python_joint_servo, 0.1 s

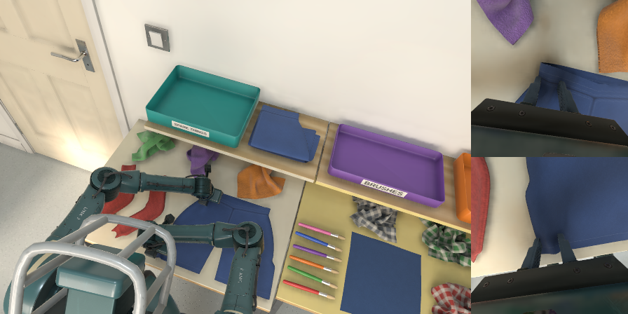R joints 80 -4 -103 99 -111 82 -73, 323 99 15, 15 0 -99, 0 -100 0, 33. L joints 84 10 -105 72 67 -63 72, 583 18 17, 38 -1 -93, 1 -100 1, 33. Torso joints 284. Base. Camera -37 -222 1167, 59 15 -80, 33 -94 7
right.servo_j([1.388, -0.067, -1.802, 1.736, -1.937, 1.435, -1.277])
right.gripper.move(0.033)
left.servo_j([1.461, 0.174, -1.840, 1.251, 1.177, -1.106, 1.253])
left.gripper.move(0.033)
torso.move(0.284)
base.move(0.000, 0.000, 0.000)

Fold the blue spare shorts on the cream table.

right.servo_j([1.384, -0.060, -1.810, 1.742, -1.944, 1.430, -1.275])
right.gripper.move(0.028)
left.servo_j([1.455, 0.161, -1.838, 1.231, 1.184, -1.106, 1.243])
left.gripper.move(0.028)
